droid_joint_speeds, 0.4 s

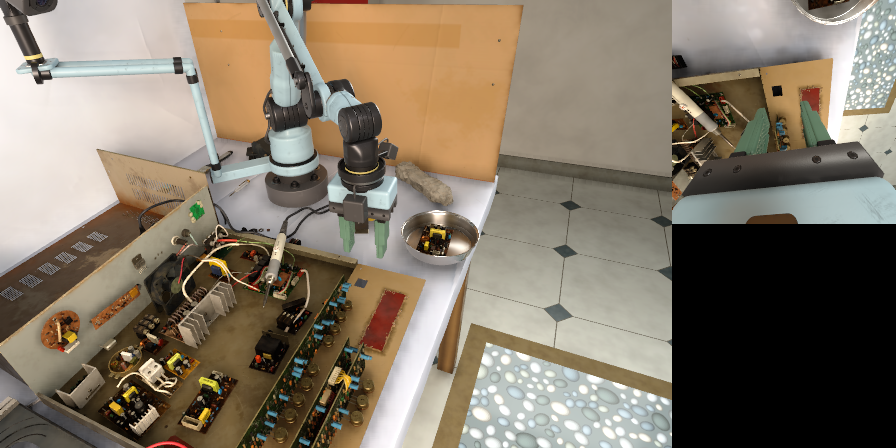R joints -4 21 117 0 90 43, 410 26 117, -1 0 -100, 63 78 0, 45. Camera 928 -160 557, -78 21 -58, 31 95 -7

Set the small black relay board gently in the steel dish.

[0.51, 0.33, -0.16, 0.00, -0.01, -0.54, 0.52]
